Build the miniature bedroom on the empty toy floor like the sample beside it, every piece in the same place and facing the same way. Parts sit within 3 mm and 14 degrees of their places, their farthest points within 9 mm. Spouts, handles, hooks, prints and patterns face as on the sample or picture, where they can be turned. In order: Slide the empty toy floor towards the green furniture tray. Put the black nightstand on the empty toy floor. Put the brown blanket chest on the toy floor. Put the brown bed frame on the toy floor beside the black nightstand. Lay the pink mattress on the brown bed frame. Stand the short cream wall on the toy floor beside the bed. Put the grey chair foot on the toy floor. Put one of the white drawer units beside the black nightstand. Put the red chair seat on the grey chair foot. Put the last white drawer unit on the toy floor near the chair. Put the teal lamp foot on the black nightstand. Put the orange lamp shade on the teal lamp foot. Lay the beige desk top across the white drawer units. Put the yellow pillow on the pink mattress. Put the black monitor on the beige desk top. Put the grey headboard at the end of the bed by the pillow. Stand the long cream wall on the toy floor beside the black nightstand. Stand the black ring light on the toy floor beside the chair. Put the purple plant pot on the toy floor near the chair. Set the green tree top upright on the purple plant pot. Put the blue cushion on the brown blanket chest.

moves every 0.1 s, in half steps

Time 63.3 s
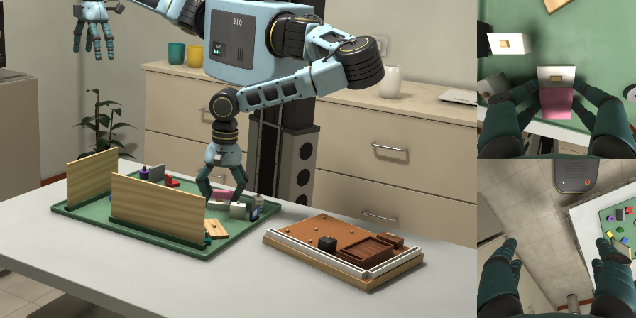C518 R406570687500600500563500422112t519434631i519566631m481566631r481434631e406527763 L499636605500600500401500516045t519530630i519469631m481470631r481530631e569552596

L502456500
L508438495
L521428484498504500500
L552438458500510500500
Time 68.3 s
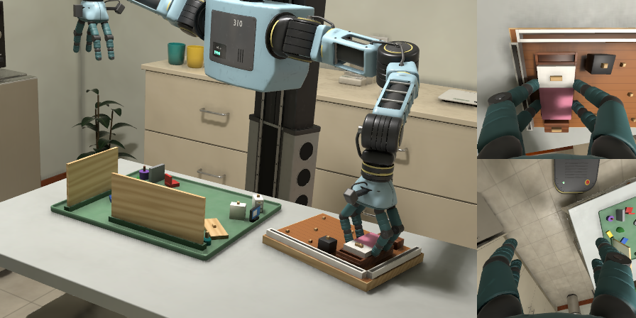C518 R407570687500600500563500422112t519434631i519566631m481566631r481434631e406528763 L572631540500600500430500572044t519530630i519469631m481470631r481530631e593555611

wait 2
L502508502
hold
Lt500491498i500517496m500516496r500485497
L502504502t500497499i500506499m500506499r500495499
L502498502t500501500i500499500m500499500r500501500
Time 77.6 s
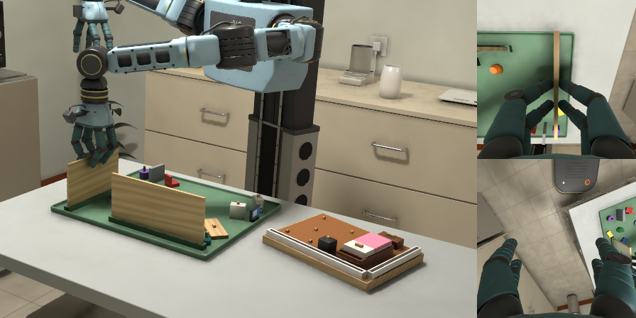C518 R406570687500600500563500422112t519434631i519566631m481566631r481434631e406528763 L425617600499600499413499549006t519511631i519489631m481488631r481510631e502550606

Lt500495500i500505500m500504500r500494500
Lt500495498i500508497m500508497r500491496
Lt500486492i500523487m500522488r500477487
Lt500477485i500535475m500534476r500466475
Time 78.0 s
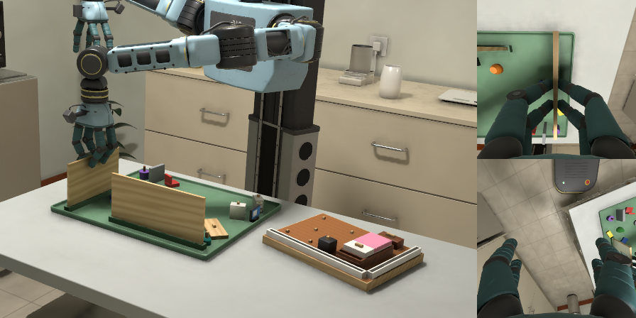C518 R406570687500600500563500422112t519434631i519566631m481566631r481434631e406528763 L425617600499600499413499549001t519507631i519490631m481490631r481507631e502550606

Lt500476484i500537472m500536473r500465472
Lt500477485i500536473
L502496502r500466473e494492505
L502492500e492490505
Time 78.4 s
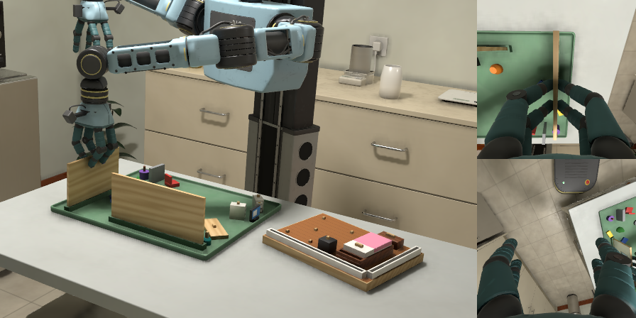C518 R406570687500600500563500422112t519434631i519566631m481566631r481434631e406528763 L425617600499600499413499549000t519506630i519491631m481491630r481506631e502549606

L502474500e494484503
L502452500
L504414502
L506382500
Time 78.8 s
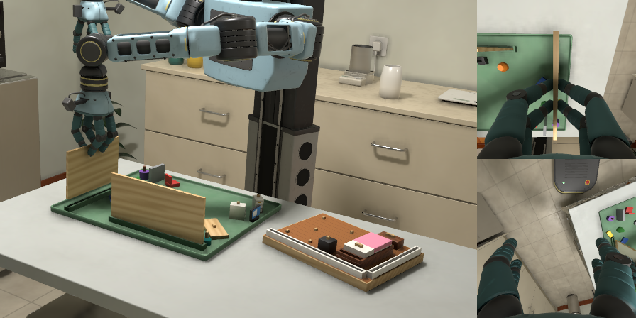C518 R406570687500600500563500422112t519434631i519566631m481566631r481434631e406527763 L425607600499600499413499549000t519506630i519491631m481491630r481506631e502545606

L512362499
L523362492
L556378479502502500500
L589400461
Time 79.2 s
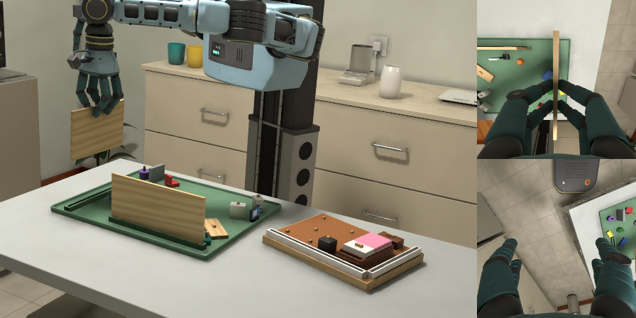C518 R406570688500600500563500422112t519434631i519566631m481566631r481434631e406527763 L430585598498600499413499550000t519507630i519491631m481491630r481506631e506536605

L623428448500504498500
L639450441500506498500
L645472440500506498500
L645486440502506498500
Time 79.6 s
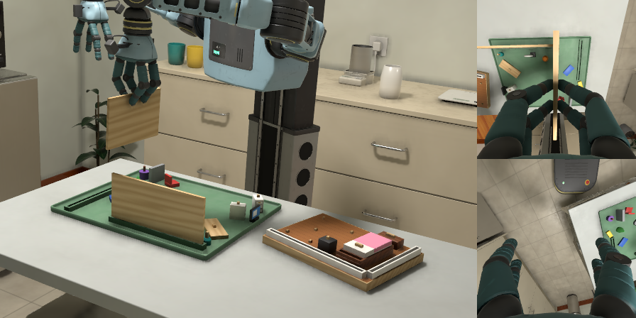C518 R406570687500600500563500422112t519434631i519566631m481566631r481434631e406527763 L450577589498600499415498552000t519507630i519491631m481491630r481506631e527532596

L648496438500508498500
L648498438500508498500
L650500438500508498500
L648500438500508498500e618524508
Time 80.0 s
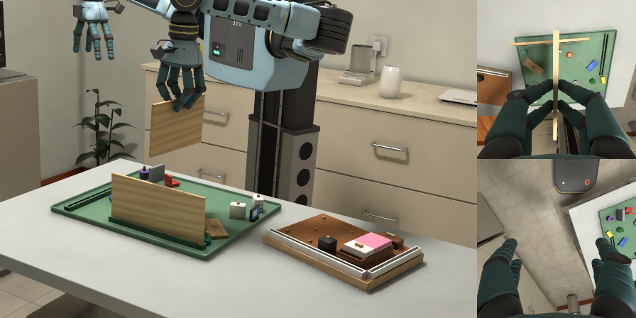C518 R406570687500600500563500422112t519434631i519566631m481566631r481434631e406528763 L477576577498600499417498556000t519507630i519491631m481491630r481506631e550536593

L647502440500508496500e611526515
L647502440500508496500e601530520
L647502440500508496500e596536526
L647500440500508498500t500478486e588532531
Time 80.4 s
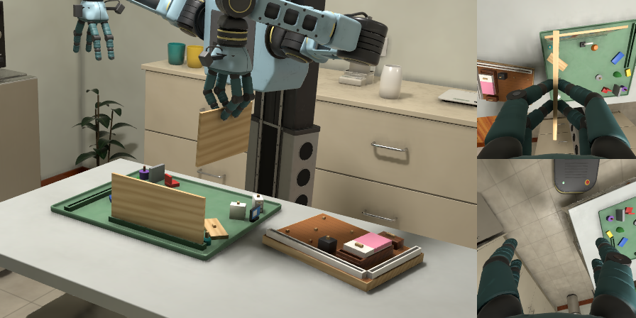C518 R407570687500600500563500422112t519434631i519566631m481566631r481434631e406528763 L502577567498600500420499560000t519507630i519491631m481491630r481506631e569541596

L647500440500508498500e578532532
L647500440500508498500
L647502440500508498500
L647502440500508498500
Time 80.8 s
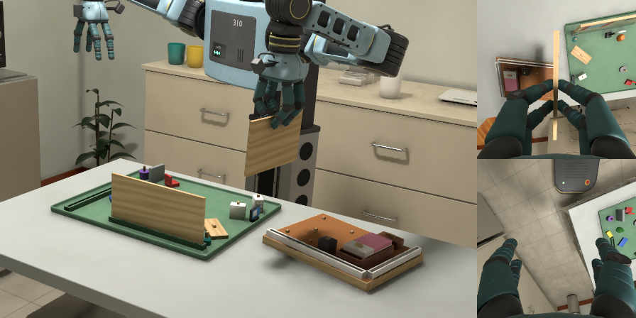C518 R407570687500600500563500422112t519434631i519566631m481566631r481434631e406528763 L527577556498600500423498564000t519507630i519491631m481491630r481506631e582547602

L647502440500508498500
L647504440498508496500
L647510440498508496500
L645516440498508496500
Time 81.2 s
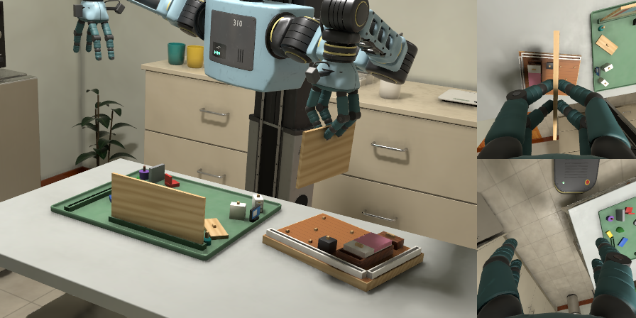C518 R407570687500600500563500422112t519434631i519566631m481566631r481434631e406528763 L549577547498600501426498567000t519507630i519491631m481491630r481506631e588551607

L643528442498506498500
L639542443498506498500
L633562447498506498500
L620580452
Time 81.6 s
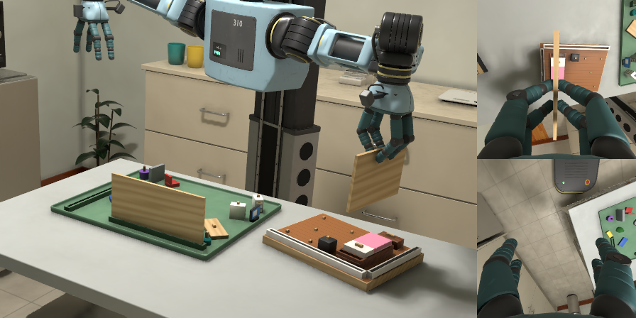C518 R407570687500600500563500422112t519434631i519566631m481566631r481434631e406528763 L575586536498600501429498570000t519507630i519491631m481491630r481506631e589551608

L591600465498504496500
L560614479
L531600491
L514576499
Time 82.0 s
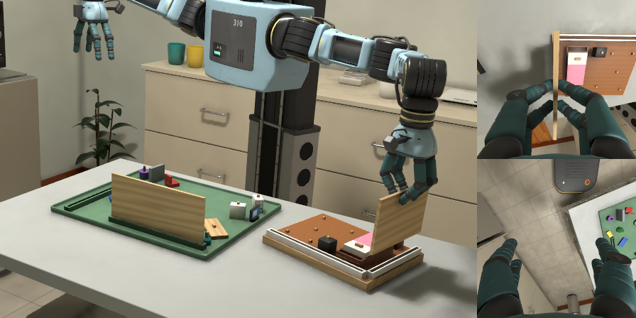C518 R407570687500600500563500422112t519434631i519566631m481566631r481434631e406528763 L584604531499600501430499571000t519507630i519491631m481491630r481506631e589552607

L506544502
L502522504
Lt500479487i500536473m500536473
hold
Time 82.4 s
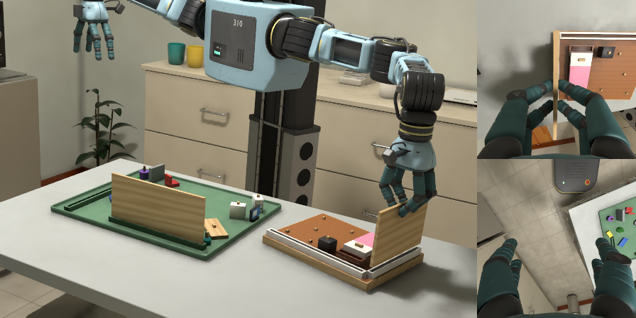C518 R407570687500600500563500422112t519434631i519566631m481566631r481434631e406528763 L585608531500600501430499571000t519507630i519491631m481491630r481506631e589552608

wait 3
L500496504
L498496506
hold
hold
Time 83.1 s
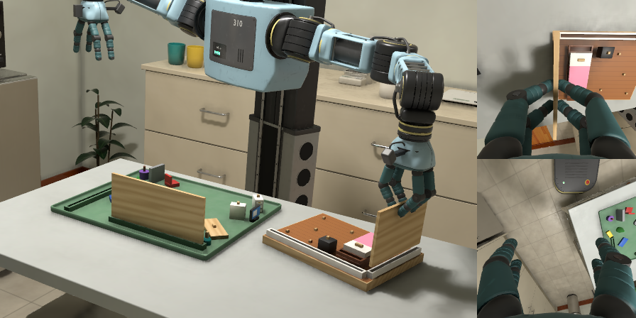C518 R407570687500600500563500422112t519434631i519566631m481566631r481434631e406528763 L584608532500600500430500571000t519507630i519491631m481491630r481506631e590553608

hold
L500502504498498496500
L500506506499498492500
L500508506499498492500
L500506506
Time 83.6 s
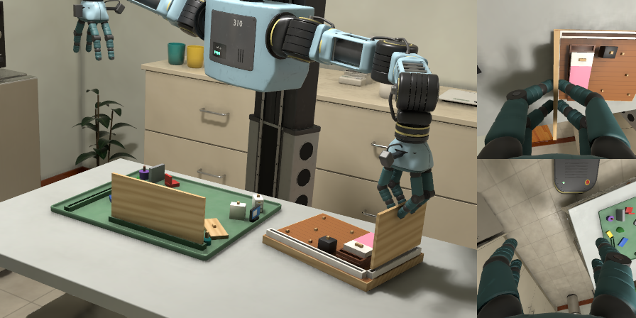C518 R407570687500600500563500422112t519434631i519566631m481566631r481434631e406528763 L584609532503600500429502570000t519507630i519491631m481491630r481506631e590553609

L498502506
L495500508
L498498506
L500498504
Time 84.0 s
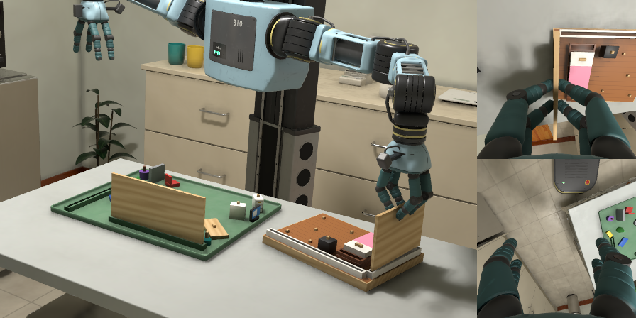C518 R407570687500600500563500422112t519434631i519566631m481566631r481434631e406528763 L584610533504600500429503570000t519507630i519491631m481491630r481506631e591553609

L504498498
L506498497
hold
L502500502
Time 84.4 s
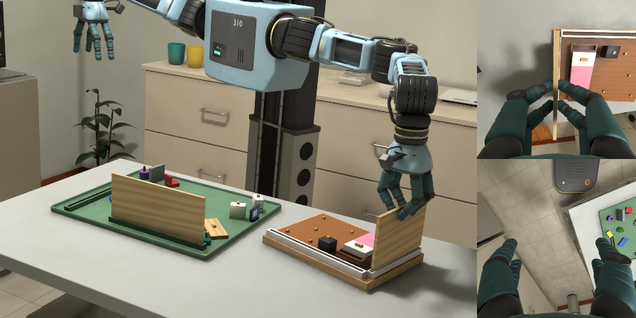C518 R407570687500600500563500422112t519434631i519566631m481566631r481434631e406528763 L584610532504600500429503570000t519507630i519492631m481491630r481506631e590553608

L496500506
L491500507
L492500501
L492500495
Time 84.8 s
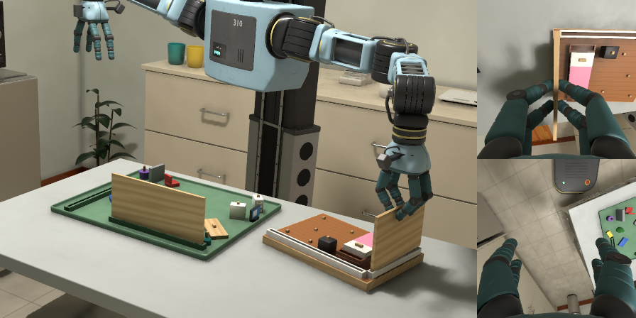C518 R407570687500600500563500422112t519434631i519566631m481566631r481434631e406528763 L584610532504600500429503570000t519507630i519492631m481491630r481506631e590553609

L497502494
L498504498498500504500
L502506504496500504500e507512511
L505508506496500506500
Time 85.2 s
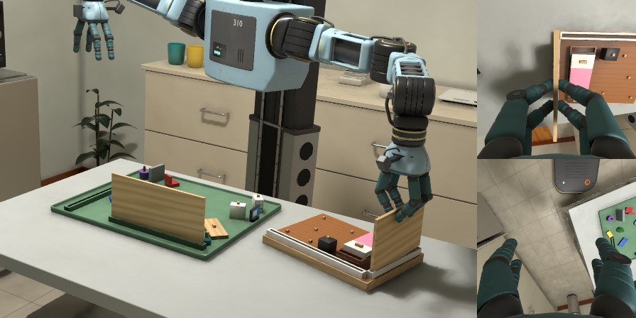C518 R407570687500600500563500422112t519434631i519566631m481566631r481434631e406528763 L583611532503600500429503570000t519507630i519492630m481491630r481506630e589553608

L503506506496500504500
hold
hold
hold
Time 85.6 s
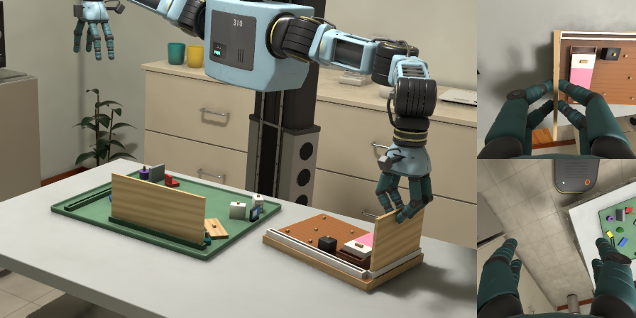C518 R407570687500600500563500422112t519434631i519566631m481566631r481434631e406528763 L584611532502600498429503570000t519507630i519492630m481491630r481507630e591554609

L500506502
L500512502
L500518502
L500518502t500479488i500536472m500535472r500466474
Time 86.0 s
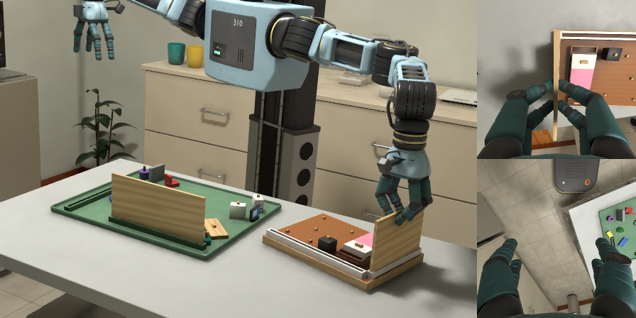C518 R407570687500600500563500422112t519434631i519566631m481566631r481434631e406528763 L584613532502600498429503570000t519507630i519492630m481491630r481507630e591554609

L500514502
hold
L500508500
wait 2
L500504500t500484491i500528481m500528481r500473482
L500500500t500494497i500511495m500510495r500490495
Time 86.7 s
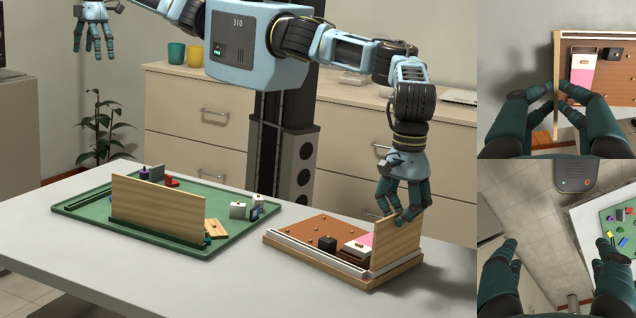C518 R406570688500600500563500422112t519434631i519566631m481566631r481434631e406528763 L584614532502600497429503570000t518507630i519492630m481491630r481507630e591554609

L500498500t500501500i500499500m500499500r500501500
Lt500503500i500497500m500497500r500503500
Lt500504500i500495500m500496500r500504500
Lm500497500
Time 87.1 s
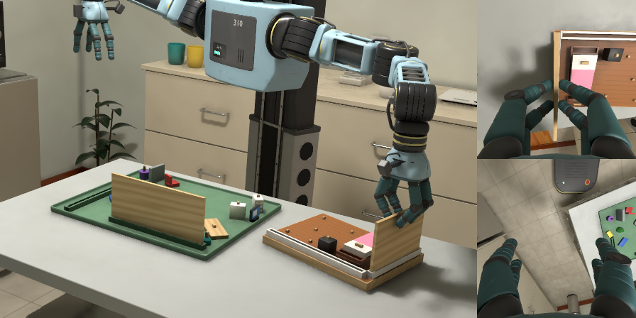C518 R407570687500600500563500422112t519434631i519566631m481566631r481434631e406528763 L584614532502600498429503570006t518511630i519489630m481488630r481510631e591554609

Lt500503500i500498500r500504500
Lt500503500i500498500r500504500
L502498504m500499500
Lt500502501m500499501
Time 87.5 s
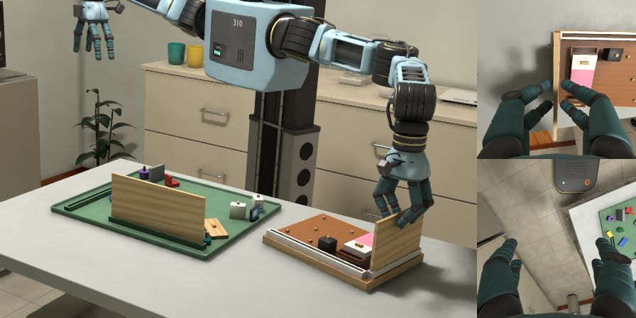C518 R407570687500600500563500422112t519434631i519566631m481566631r481434631e406528763 L584614532502600498429503570013t518514630i519486630m481486630r481515631e591554609

Li500499501m500499501
L500494502m500499501
L500476502m500499500
L500456504
L498444506
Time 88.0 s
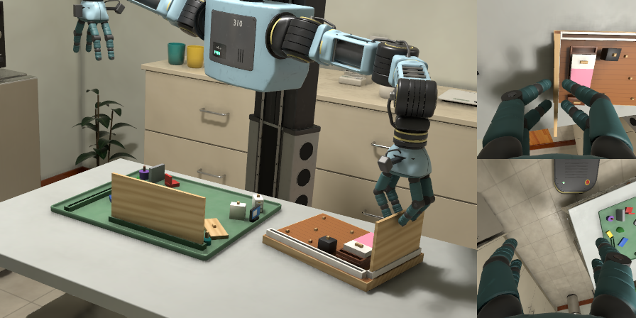C518 R407570687500600500563500422112t519434631i519566631m481566631r481434631e406528763 L584612532502600498429503570015t518515631i519485631m481485631r481515631e591554609

L491446511
L470462526
L442480545
L410494569500498500500e528522530
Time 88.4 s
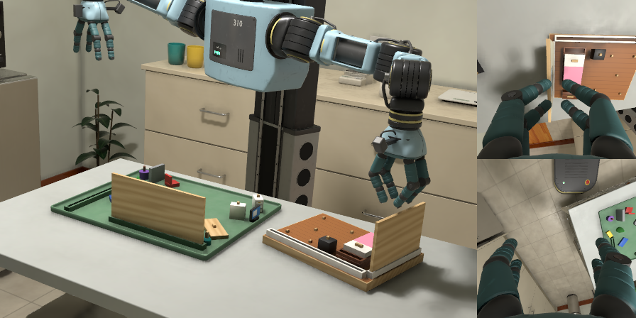C518 R407570687500600500563500422112t519434631i519566631m481566631r481434631e406528763 L581604534502600498429503570015t518515631i519485631m481485631r481515631e593554612

L389498585e527522532
L374498594502496502500e520520526
L372498598e511512515
L369500600504496502500e504502504
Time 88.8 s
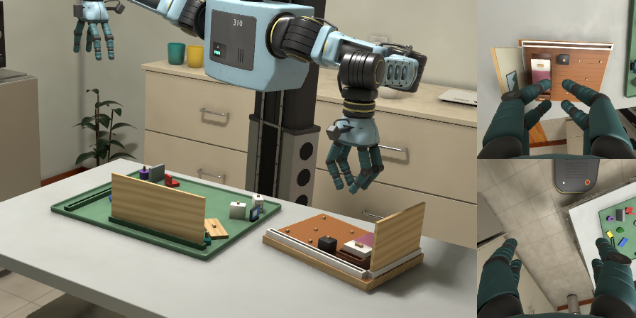C518 R407570687500600500563500422112t519434631i519566631m481566631r481434631e406528763 L560603549502600497427504569015t518515631i519485631m481484631r481515631e597558616

L369500600504496502500e495500494
L369500600504496504500
L369500600504496504500
L369498600504496504500
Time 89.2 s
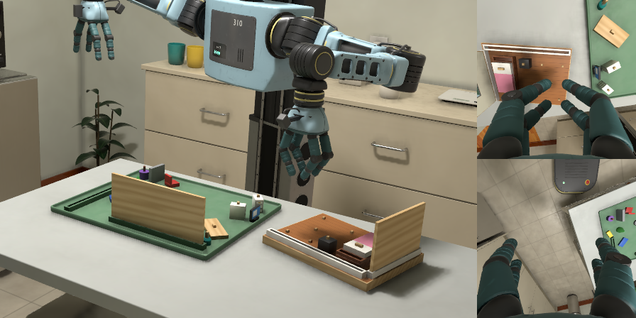C518 R407570687500600500563500422112t519434631i519566631m481566631r481434631e406528763 L537603565502600498426503567015t518515631i519485631m481484631r481515631e596557615

L369500600504496502500
L367500599502496502500
L369502600502494502500
L369506600
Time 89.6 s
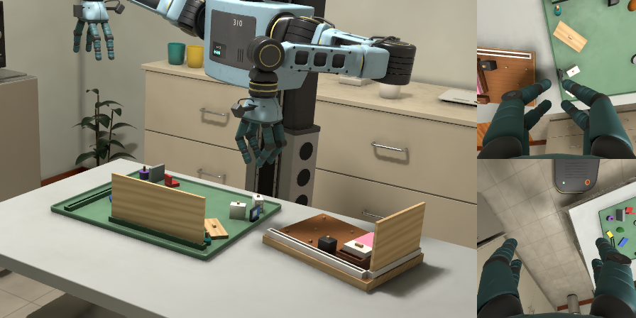C518 R407570687500600500563500422112t519434631i519566631m481566631r481434631e406528763 L518603579502600498424503565015t518515631i519485631m481484631r481515631e587552606

L371514600504496502500
L371522600504496504500e386456444
L372532598e374460449
L376544594502496502500e361464458
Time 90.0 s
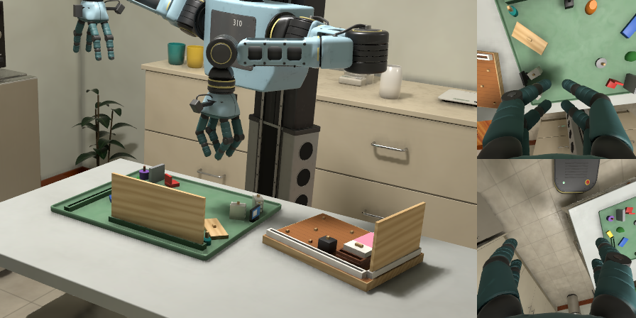C518 R407570687500600500563500422112t519434631i519566631m481566631r481434631e406528763 L496606596501600499423502563015t518515631i519485631m481484631r481515631e569545596

L382560591502496502500e354480470
L393578581
L410590571
L438584549
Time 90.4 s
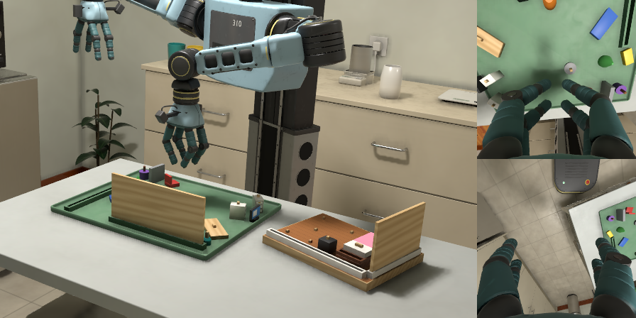C518 R406570687500600500563500422112t519434631i519566631m481566631r481434631e406528763 L476616610501600499421502562015t518515631i519485631m481484631r481515631e545543592

L465568529
L487544513
L498524506
L500510502
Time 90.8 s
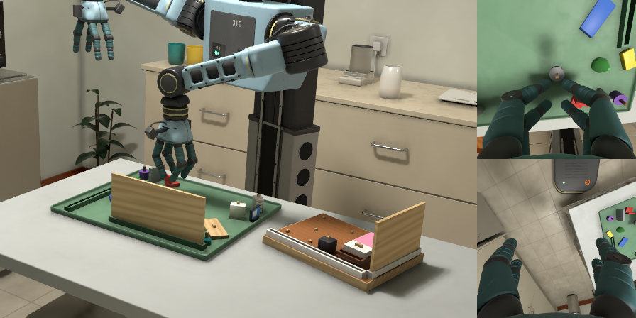C518 R406570687500600500563500422112t519434631i519566631m481566631r481434631e406528763 L470627615501600499421501562015t518515631i519485631m481484631r481515631e538546592

hold
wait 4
L502500500
hold
hold
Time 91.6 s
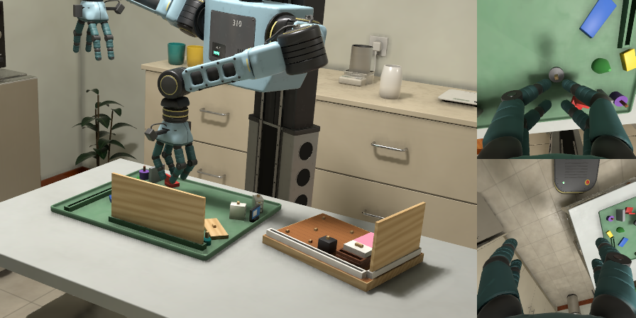C518 R406570687500600500563500422112t519434631i519566631m481566631r481434631e406528763 L469628615500600500421500562015t518515631i519485631m481484631r481515631e538547592

L500504502500488500500
L498510504500474500500
L496522506502458500500
L498530504502452500500
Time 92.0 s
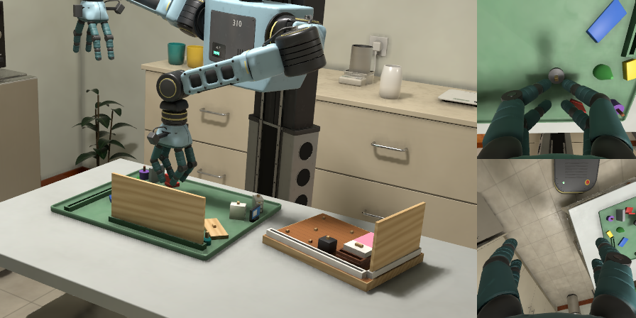C518 R406570687500600500563500422112t519434631i519566631m481566631r481434631e406528763 L469631615500600500413500548015t518515631i519485631m481484631r481515631e537548592

L500534502500462500500
L502530502
L502520502
L502508502500500502500
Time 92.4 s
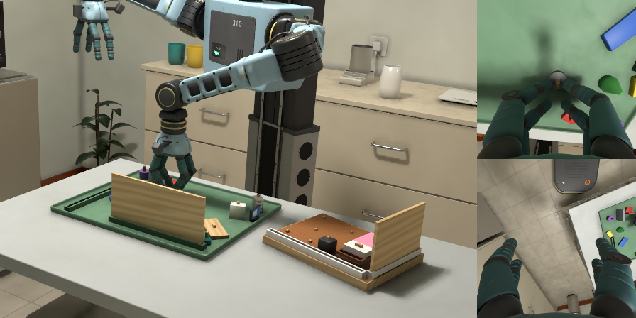C518 R406570687500600500563500422112t519434631i519566631m481566631r481434631e406528763 L469636615500600500407500537015t518515631i519485631m481484631r481515631e535550592

hold
hold
hold
L498498502
hold
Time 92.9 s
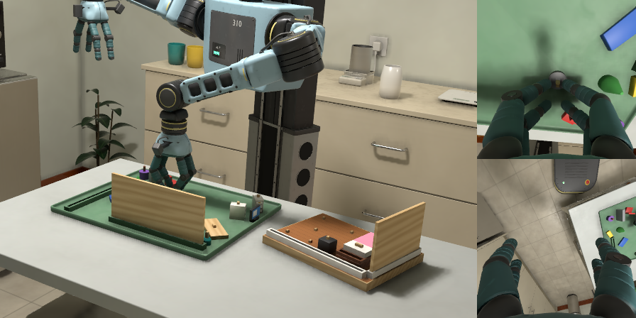C518 R406570687500600500563500422112t519434631i519566631m481566631r481434631e406528763 L469636615500600500407500537015t518515631i519485631m481484631r481515631e535550592

L498500504
L500500502
hold
hold
Lt500495500i500506500m500505500r500496500
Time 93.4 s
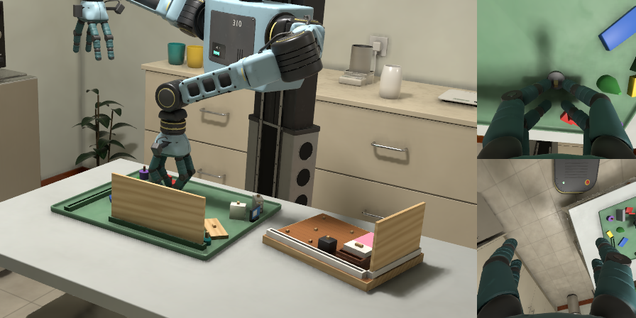C518 R406570687500600500563500422112t519434631i519566631m481566631r481434631e406528763 L468636615500600500407500537015t518515631i519485631m481484631r481515631e535550592

hold
Lt500495500i500506500r500496500
Lt500495500i500506500m500505500r500496500
Lt500499500i500506500m500505500r500496500
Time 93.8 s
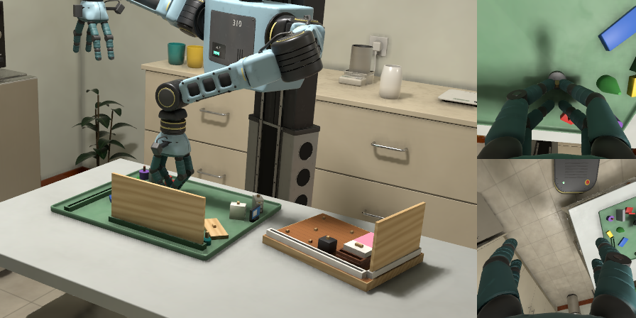C518 R406570687500600500563500422112t519434631i519566631m481566631r481434631e406528763 L468636615500600500407500537004t518510632i519490632m481490631r481510631e535550592

Li500506499m500505500r500496500
Li500502499m500505500r500496500
Lt500498499i500503499m500501500
Lt500493497i500509496m500505497r500495497
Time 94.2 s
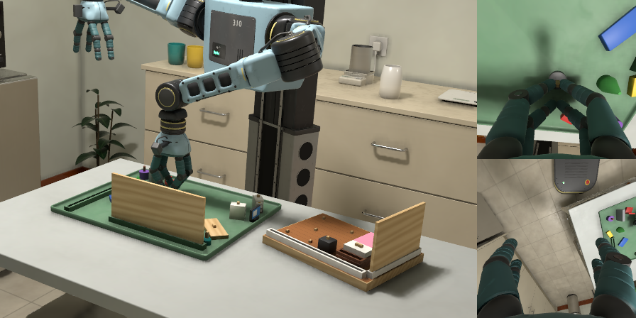C518 R406570687500600500563500422112t519434631i519566631m481566631r481434631e406528763 L468636615500600500407500537004t518511632i519491632m481493631r481508631e535550592

Lt500490496i500514494m500510495r500490495
Lt500488495i500518492m500514493r500487493
Li500517492
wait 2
L502498502
hold
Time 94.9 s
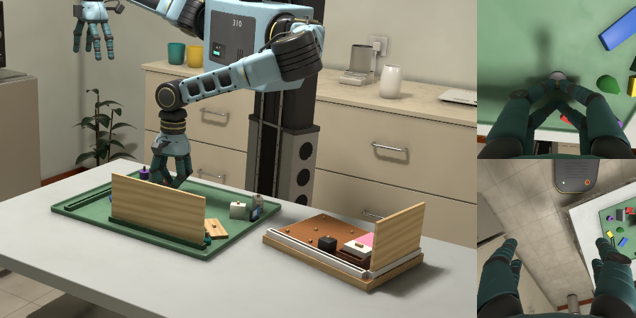C518 R406570687500600500563500422112t519434631i519566631m481566631r481434631e406528763 L468635615500600500407500537001t518510631i519493632m481495630r481506630e535550592

L504486500
L508468497
L529448486500502500500e543472495
L565434467500506500500
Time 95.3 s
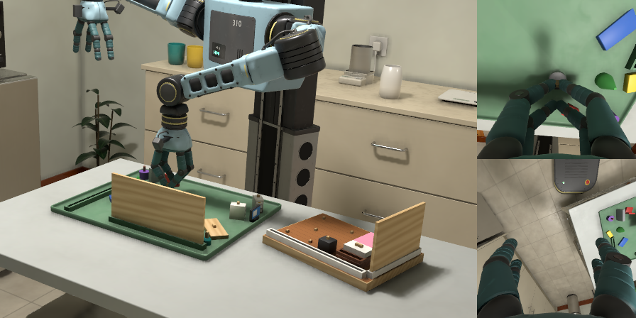C518 R406570687500600500563500422112t519434631i519566631m481566631r481434631e406528763 L469631615500600500407499537001t518510631i519493632m481495630r481506630e538548592

L601436448500512500500
L626450436500516500500
L640470429500518498500
L645486426500520498500
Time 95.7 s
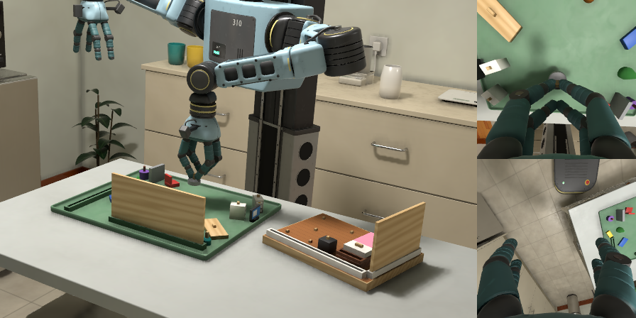C518 R407570687500600500563500422112t519434631i519566631m481566631r481434631e406528763 L488622605499600500410499545001t518510631i519493632m481495630r481506630e562547594

L647496426500522498500
L647500426500524498500
L647502426498522496500
L647502426498522496500e603538589
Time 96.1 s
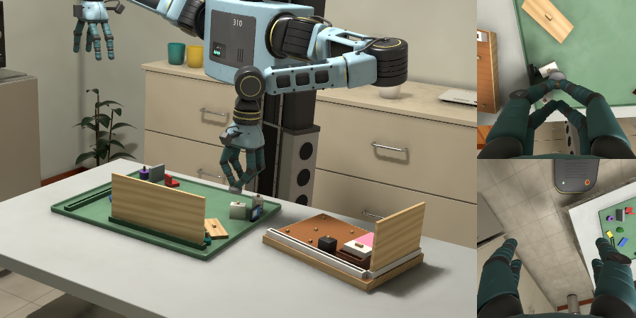C518 R407570687500600500563500422112t519434631i519566631m481566631r481434631e406528763 L512621592498600501417498556001t518510631i519493632m481495630r481506630e587553606

L647502426498522498500
L647502426500522498500
L644508428498520498500e552522573
L640518429498518498500e539514559
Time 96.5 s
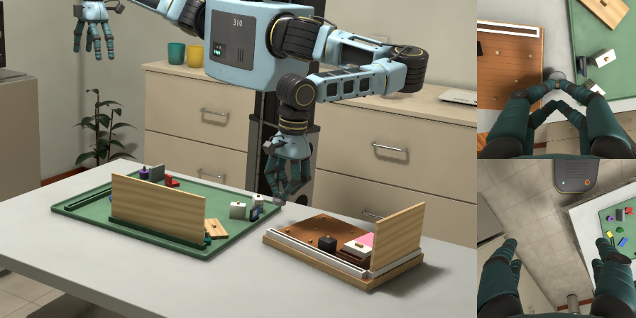C518 R407570687500600500563500422112t519434631i519566631m481566631r481434631e406528763 L537622579499600501425498566001t518510631i519493632m481495630r481506630e601558621

L617530441498514498500e525508540
L584538459e512504521
L548536478
L523524490498502498500
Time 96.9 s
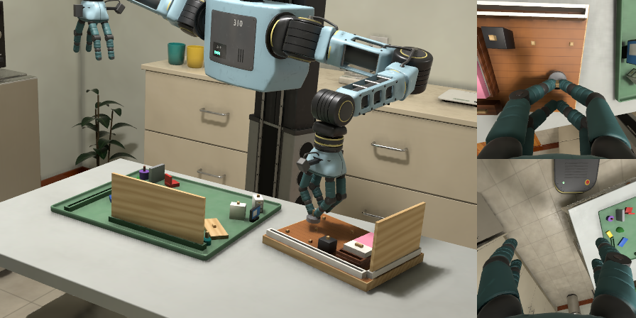C518 R407570687500600500563500422112t519434631i519566631m481566631r481434631e406528763 L553628571499600501429498570001t518510631i519493632m481495630r481506630e604559626

L510512497
hold
hold
hold
hold
